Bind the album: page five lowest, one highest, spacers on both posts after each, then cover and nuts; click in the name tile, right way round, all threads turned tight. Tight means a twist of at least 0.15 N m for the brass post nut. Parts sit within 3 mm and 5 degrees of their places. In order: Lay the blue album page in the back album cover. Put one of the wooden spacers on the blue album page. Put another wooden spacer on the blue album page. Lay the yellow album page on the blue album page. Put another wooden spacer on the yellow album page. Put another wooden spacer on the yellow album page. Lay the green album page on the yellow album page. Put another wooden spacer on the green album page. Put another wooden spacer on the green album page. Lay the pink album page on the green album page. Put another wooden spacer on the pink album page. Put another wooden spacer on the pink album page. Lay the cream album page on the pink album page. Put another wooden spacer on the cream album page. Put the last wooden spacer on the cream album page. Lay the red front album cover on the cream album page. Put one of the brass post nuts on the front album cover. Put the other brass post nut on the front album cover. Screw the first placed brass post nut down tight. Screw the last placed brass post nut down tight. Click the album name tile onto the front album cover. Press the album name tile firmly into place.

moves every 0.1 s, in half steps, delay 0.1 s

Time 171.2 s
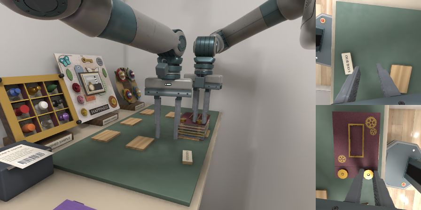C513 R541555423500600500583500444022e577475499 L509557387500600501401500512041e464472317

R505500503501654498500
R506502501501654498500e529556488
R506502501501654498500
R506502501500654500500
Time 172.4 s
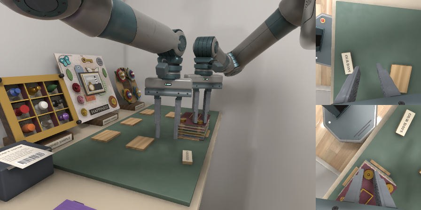C513 R541555424500600500401500486025e591502491 L509557387500600500401500512041e464472317

R501498498500400500500e477456522
R498498499500366500500
R501498498500352500500
R503498499500348500500
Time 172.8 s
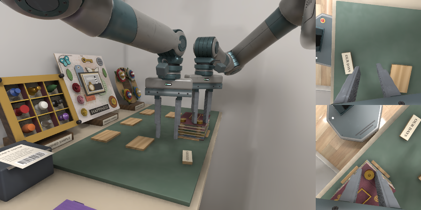C513 R542556424500600500406500465034e590499492 L509557387500600500401500512041e464472317

R503498499500348500500e469438524
R503498499500348500500
R501498498500348500500
R501498498501346498500
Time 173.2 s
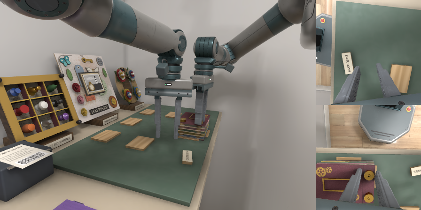C513 R542556424500600500462500407034e585489496 L509557387500600500401500512041e464472317

R501496498500346500500
R501496498500346500500e467440512
R503498499500348500500
R503498499500348500500
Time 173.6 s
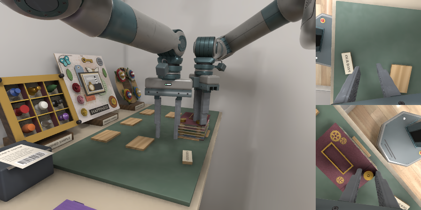C513 R542556424500600500544500410034e580481498 L509557387500600500401500512041e464472317

R502498501500348500500
R501498498500346500500e465438502
R501498498500346500500
R501498498500346500500
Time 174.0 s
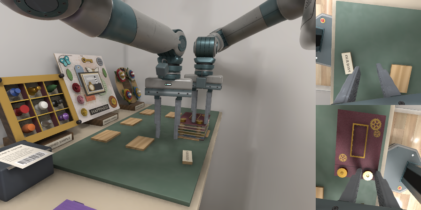C513 R542556424500600500596500472034e575472500 L509557387500600500401500512041e464472317

R503498499500348500500
R502496501500348500500
R503496499500346500500
R501496498500346500500e463436489
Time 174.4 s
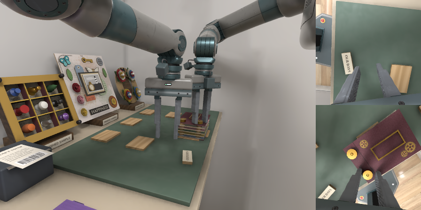C513 R542556424500600500590500543034e570462499 L509557387500600500401500512041e464472317

R501498498500346500500
R501498498500348500500
R503498499500348500500
R503498499500348500500
